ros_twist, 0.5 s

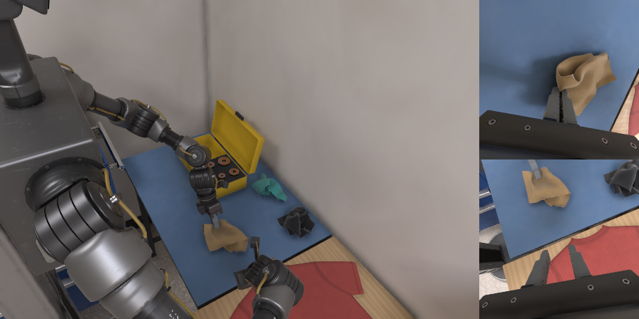R 434 -219 140, 18 50 -85, 97 -20 9, 34. L 470 70 39, 8 -30 -95, -2 -96 30, 3. Base. Camera 88 -672 1072, 41 64 -65, 85 -52 3

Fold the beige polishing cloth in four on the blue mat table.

right_twist: {linear: {x: 0.000, y: 0.000, z: 0.000}, angular: {x: 0.00, y: 0.00, z: 0.00}}
right_gripper: {position: 0.034}
left_twist: {linear: {x: -0.002, y: 0.016, z: -0.010}, angular: {x: 0.00, y: 0.00, z: 0.00}}
left_gripper: {position: 0.010}
cmd_vel: {linear: {x: 0.000, y: 0.000}, angular: {z: 0.000}}
